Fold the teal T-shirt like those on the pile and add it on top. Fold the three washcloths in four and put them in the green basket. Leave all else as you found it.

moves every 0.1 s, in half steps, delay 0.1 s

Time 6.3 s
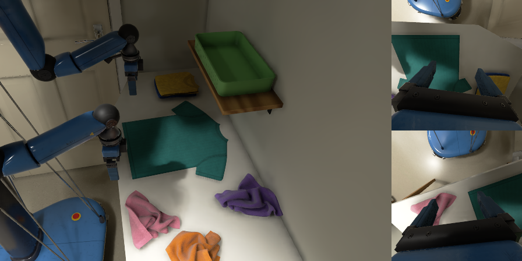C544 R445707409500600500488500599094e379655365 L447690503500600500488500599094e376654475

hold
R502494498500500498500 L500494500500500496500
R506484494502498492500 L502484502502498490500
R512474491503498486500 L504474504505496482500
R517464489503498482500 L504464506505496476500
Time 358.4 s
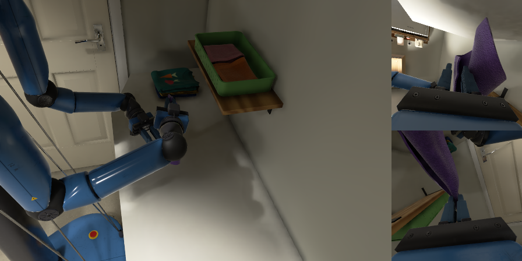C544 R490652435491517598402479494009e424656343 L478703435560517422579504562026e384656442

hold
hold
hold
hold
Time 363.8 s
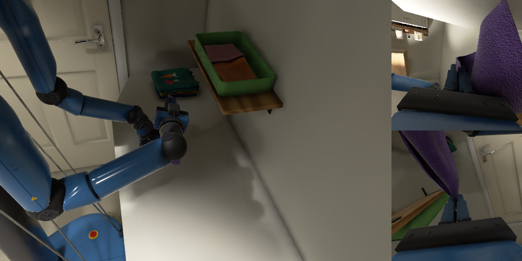C544 R490652435491517598402479494009e424656343 L487704425561504421579499561007e392656446

hold
hold
hold
hold
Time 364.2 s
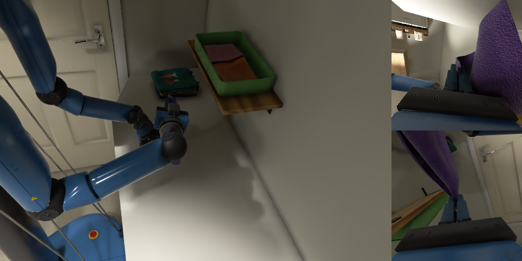C544 R490652435491517598402479494009e424656343 L487704425561504421579499561007e392656446

hold
hold
hold
hold
hold
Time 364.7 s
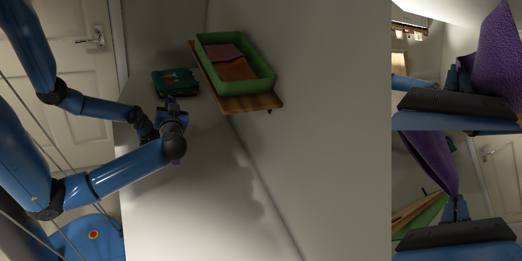C544 R490652435491517598402479494009e424656343 L487704425561504421579499561007e392656446

hold
hold
hold
hold
hold
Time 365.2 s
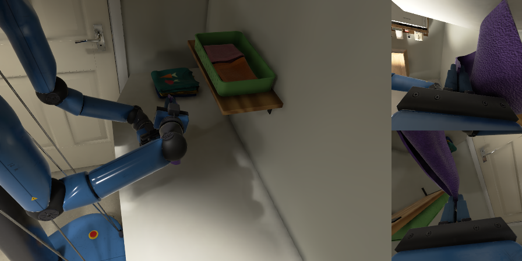C544 R490652435491517598402479494009e424656343 L487704425561504421579499561007e392656446

hold
hold
hold
hold
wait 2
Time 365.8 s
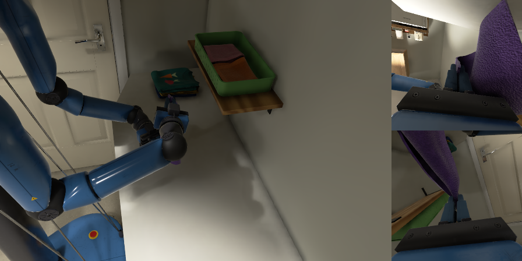C544 R490652435491517598402479494009e424656343 L487704425561504421579499561007e392656446

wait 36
R500500498498504504500 L498498502500500502500
R500500496494510506500 L498498506502502502500
R498500496490516508500 L496496508506502502500
R498502494487520511500 L495494512508502502500
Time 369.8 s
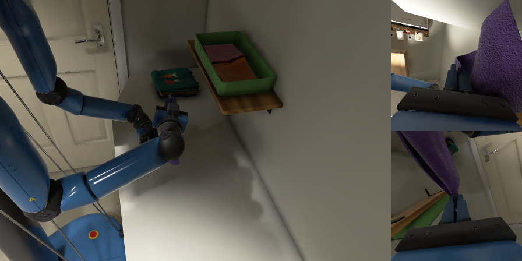C544 R490652434497521598403475502009e421656342 L487704426560506420580499560007e391656445

R498502492487522511500 L493494512508504502500
R500502492487524511500 L494494510506504502500
R500502492487524511500 L494494510506504502500
R500504492487522511500 L493494512508504502500
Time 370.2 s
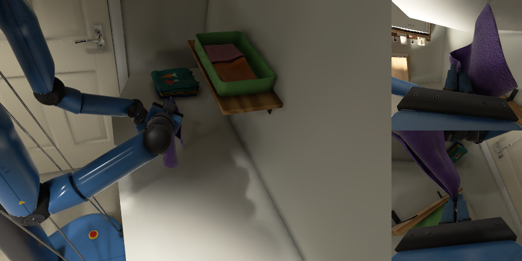C544 R490653432512531594408468522009e416656339 L485703429558512419582498558007e390656445

R500502490487522511500 L495494512508502502500
R498502490487522511500 L493494512508502502500
R501500488489522512500 L493494512508504504500
R501500488493524512500 L493494512510504504500
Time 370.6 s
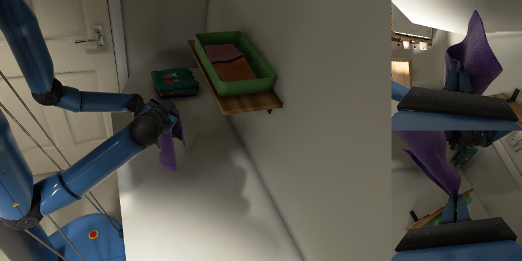C544 R490653430524541588417463540009e413656337 L484701432555518419583496556007e389656444

R499502488495524512500 L494494510512502503500
R499500488497524514500 L492496510512502503500
R501500488497524514500 L493494512512502505500
R499500488497524514500 L493494512514502505500
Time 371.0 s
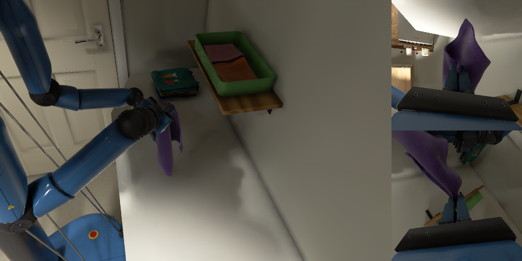C544 R490654427536547581430456556009e410656335 L482700434553527420584494554007e387656443

R499500488497524514500 L493494512514502505500
R499500486497526514500 L492494510512502503500
R499502486499526514500 L492494510512502503500
R499502486499524514500 L491492512514502505500
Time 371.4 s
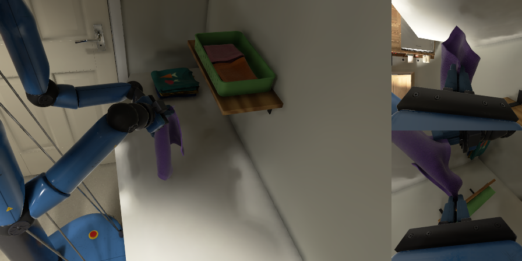C544 R490654424545552572447450569009e409655333 L481699437551537422585491552007e385656442

R499502484497524514500 L491492512514502505500
R499500484497524514500 L492492510514502503500
R499500486499524514500 L492490508514500503500
R497502486501524514500 L492490508514500505500
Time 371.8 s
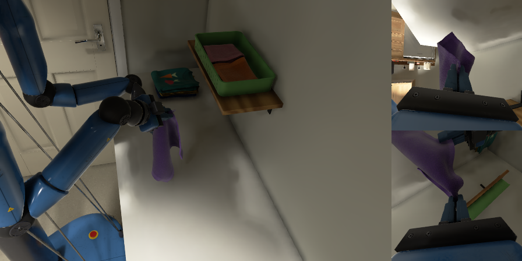C544 R489654421553559561469446578008e409655332 L479697439549548427586487550007e383656441

R497502486503524514500 L492490510516500505500
R497502484503524514500 L494488510518500503500
R497502484503524514500 L494488508518500503500
R497502484503524516500 L492488508516500503500
